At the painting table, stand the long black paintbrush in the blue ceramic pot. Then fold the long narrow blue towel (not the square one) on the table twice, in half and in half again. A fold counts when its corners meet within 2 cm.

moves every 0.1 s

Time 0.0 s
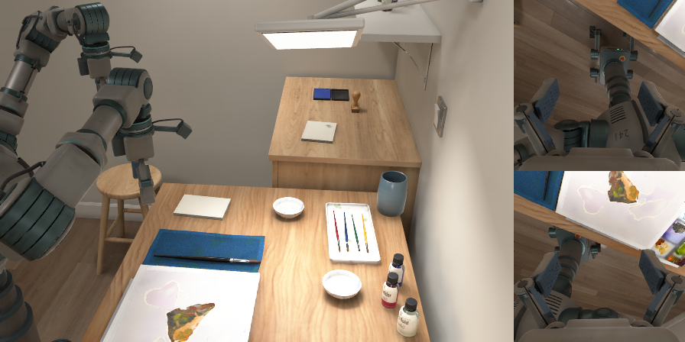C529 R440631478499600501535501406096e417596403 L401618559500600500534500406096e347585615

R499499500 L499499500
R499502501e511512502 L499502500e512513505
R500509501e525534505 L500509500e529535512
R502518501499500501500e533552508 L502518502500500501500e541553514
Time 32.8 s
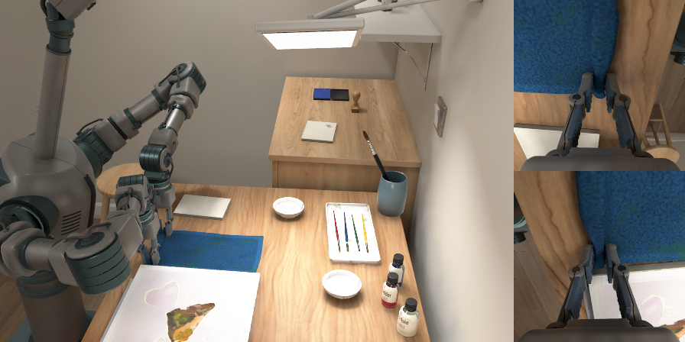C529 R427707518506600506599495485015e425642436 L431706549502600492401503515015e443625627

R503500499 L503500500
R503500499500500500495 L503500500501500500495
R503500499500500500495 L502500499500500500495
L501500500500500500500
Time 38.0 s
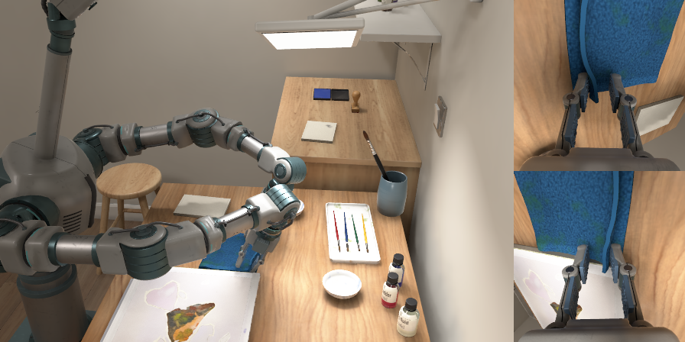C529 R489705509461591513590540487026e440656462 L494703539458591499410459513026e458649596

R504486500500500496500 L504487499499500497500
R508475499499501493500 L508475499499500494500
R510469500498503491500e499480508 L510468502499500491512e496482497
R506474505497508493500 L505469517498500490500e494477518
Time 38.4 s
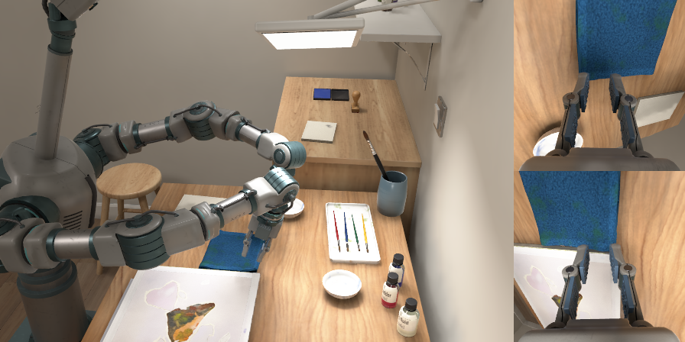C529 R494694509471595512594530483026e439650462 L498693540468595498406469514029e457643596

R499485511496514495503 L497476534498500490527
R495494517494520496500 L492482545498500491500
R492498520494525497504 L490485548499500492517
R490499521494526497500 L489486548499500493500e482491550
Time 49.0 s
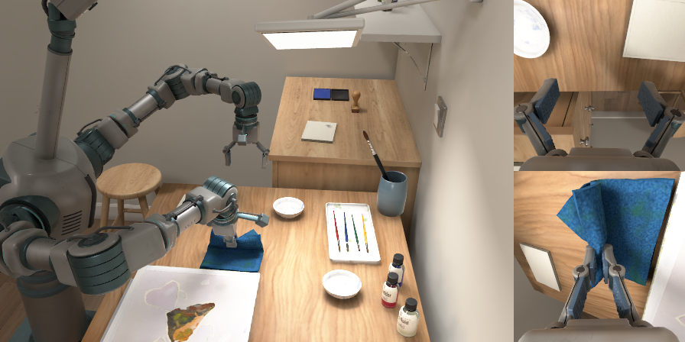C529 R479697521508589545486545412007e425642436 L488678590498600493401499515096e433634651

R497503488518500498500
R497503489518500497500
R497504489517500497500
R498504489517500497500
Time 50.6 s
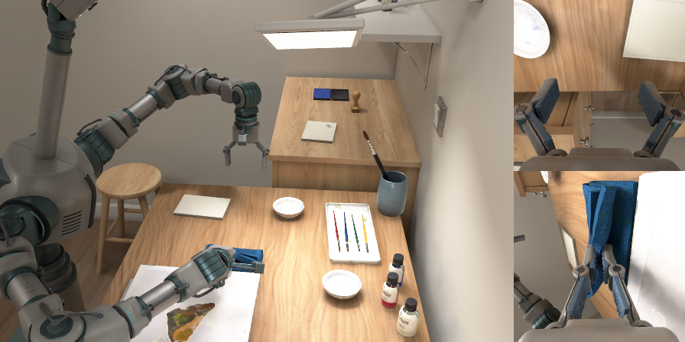C529 R478702512514554583492584447006e409669414 L488678590498600493401499515096e433634651

hold
hold
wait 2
R498498500500500500514
hold
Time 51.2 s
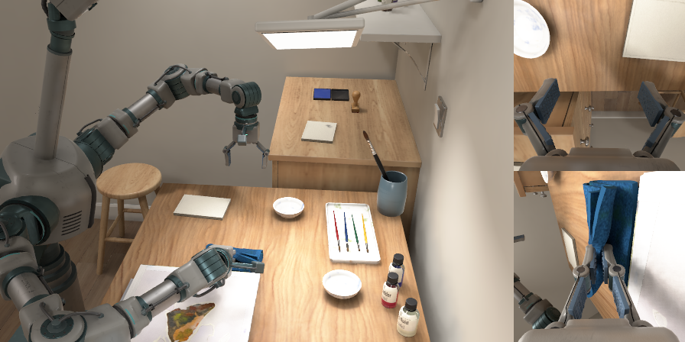C529 R478702512514554583492584447007e409669414 L488678590498600493401499515096e433634651

R499499500
hold
hold
L498499495
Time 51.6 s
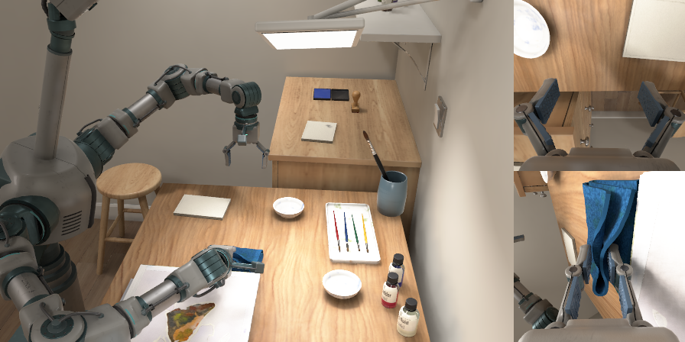C529 R478702512514554583492584447020e410670414 L488678590498600493401499515096e433634651

L497500488
R498497495 L496503477
R497496489 L495505466
R496495481 L494506457e516492473
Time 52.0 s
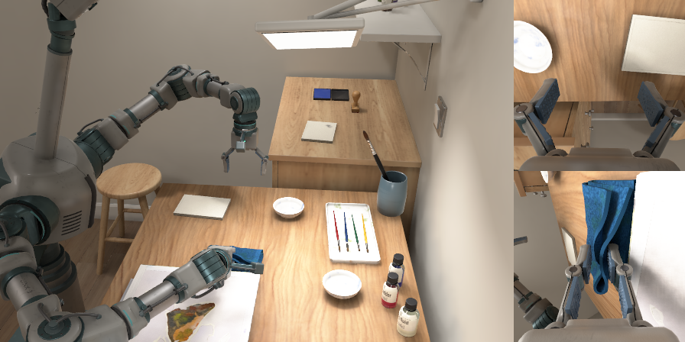C529 R477702510514554583492584447020e408670413 L487680581498600493401499515096e436633646

R494493474500500500506 L493506452
R492488471498500500500 L493506451
R490485471494499501518 L493507450
R488480474489499502500e491479494 L493507451e517497462
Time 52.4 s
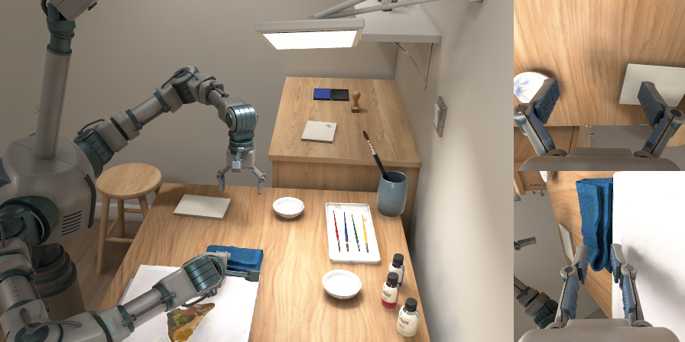C529 R474698498513557581492582444034e401668408 L485684559498600494401499515096e444630632

R486477478485500503519 L493507452e515498461
R485475481483500503500 L493506452499501499500e514501461
R485474481483500503519 L493507452e512501459
R485475481483500503500 L494508452e511504457
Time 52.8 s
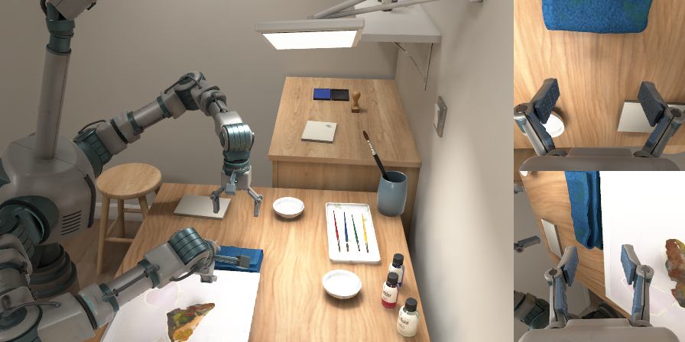C529 R469688489511575566489567426061e397656407 L482687538498600493401499515096e449629615

R485475481483500503515 L494507452e509505455
R487477483484500503500 L494506456e506505458
R488479486486500503507 L494505462e504506463
R491484490490500502500 L496503473e502505473
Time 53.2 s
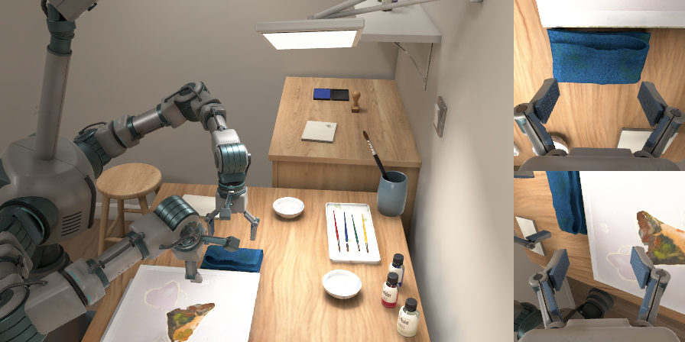C529 R463678480508588547486548413080e396647408 L480691518498600494401499515096e452630597

R494490494493500501500 L497502483e502506482
L499500493
R499497501 L499499499
hold
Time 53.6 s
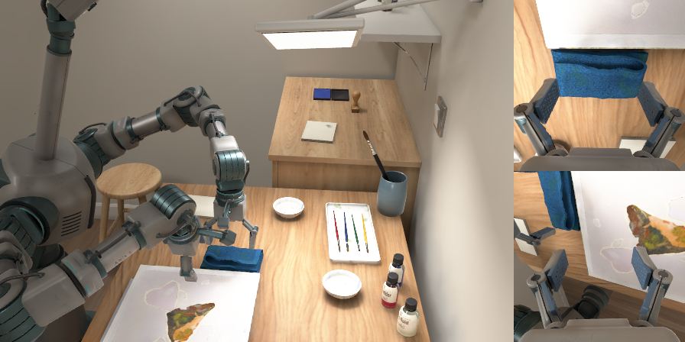C529 R462676478507591542486542410081e396645408 L479692513498600493401499515096e452631592

hold
hold
hold
R499498502 L500498502
L500498503
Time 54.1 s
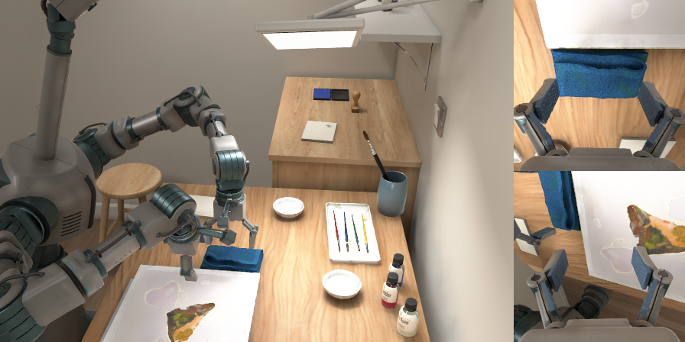C529 R462676478507591542486542410081e396645408 L479692513498600493401499515096e452631593

R499498502
hold
hold
L499503501
L499508501
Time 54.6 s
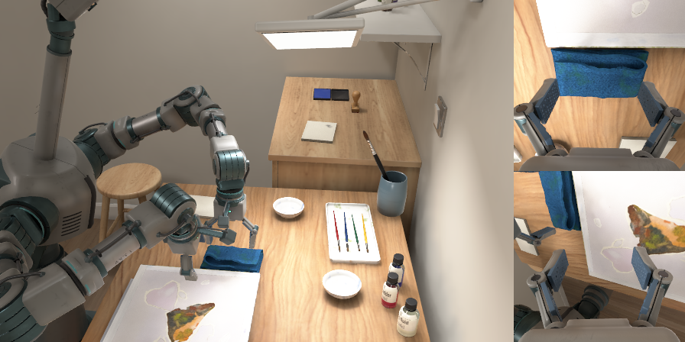C529 R462676479507591542486542410081e396645408 L479692513498600493401500515096e452631593

L499517500
L500524500
L499525500e505513495
L499522501e504510495
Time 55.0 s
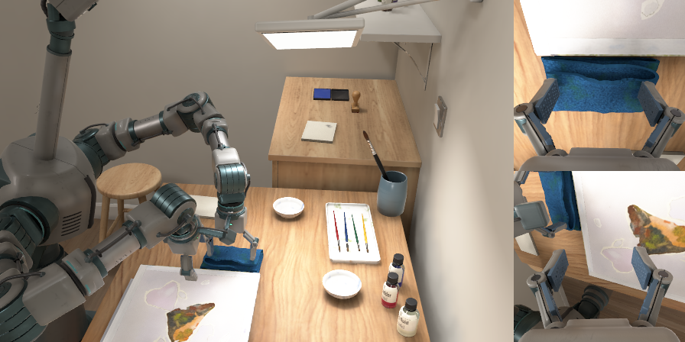C529 R462676479507591542486542410081e396645408 L480701513498600493401499515096e454636592

L499515501
L499510501
L499504501
hold
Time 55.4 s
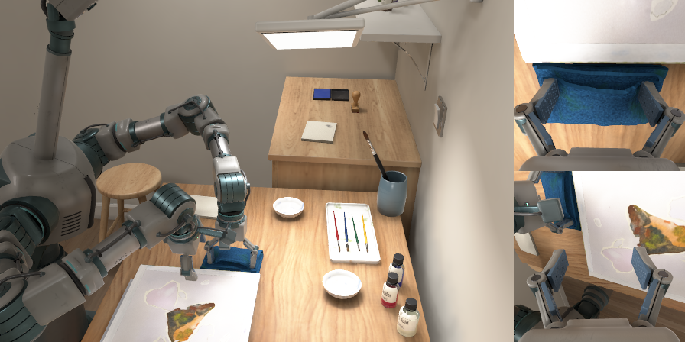C529 R462676479507591542486542410081e396645408 L479707513499600493401500515096e455637592

L499496501
R500499501 L500490501
L500479502
L500469505
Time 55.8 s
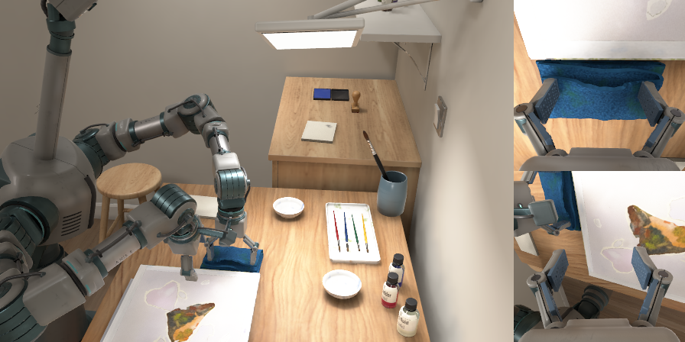C529 R462676478507591542486542410081e396645408 L480703513498600493401500515096e454636593

L501463514e494485511
L503463525e494484517
L504466532e494488525
L505469535e495493527
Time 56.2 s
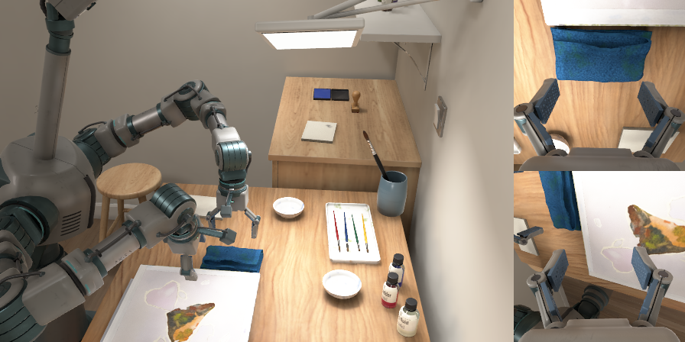C529 R462676479507591542486542410081e396645408 L481688522499600493401500515096e451629601

L504473532e495494523
L503478528e495494517
L502484520
L501490512
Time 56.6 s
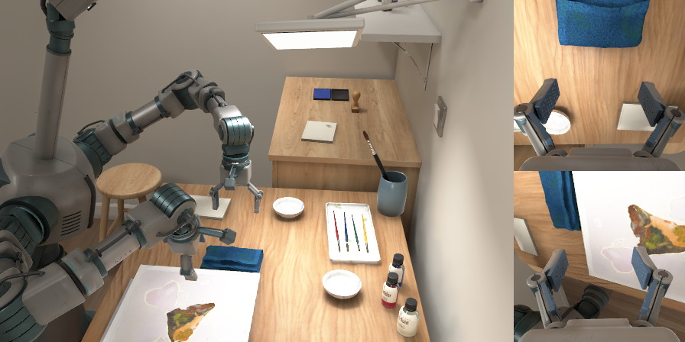C529 R462676479507591542486542410081e396645408 L483679534499600493401500516096e448626611

L500494505
L499498502
hold
hold
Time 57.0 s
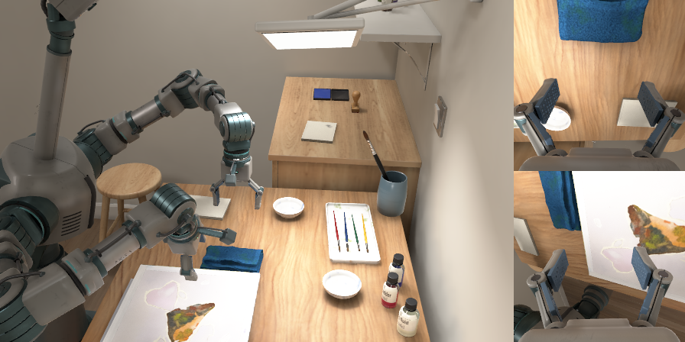C529 R462676479507591542486542410081e396645408 L483678535499600493401500516096e448625612

hold
hold
hold
hold
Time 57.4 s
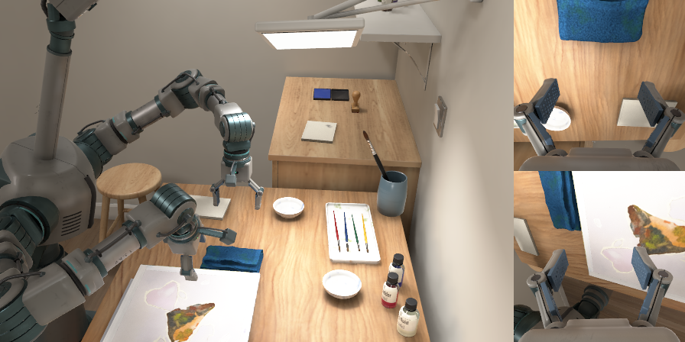C529 R462676479507591542486542410081e396645408 L483678535498600493401500516096e448625612

hold
hold
hold
hold
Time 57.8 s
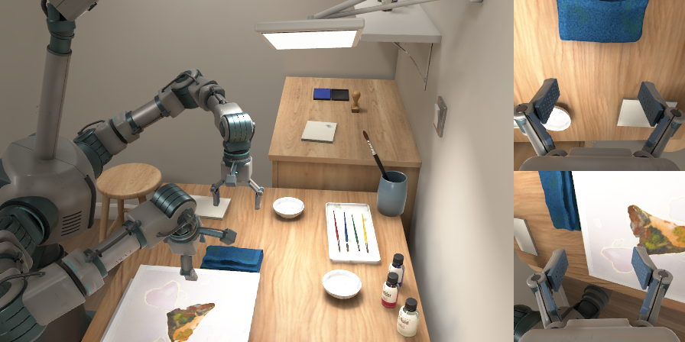C529 R462676479507591542486542410081e396645408 L483678535498600493401500516096e448625612

done
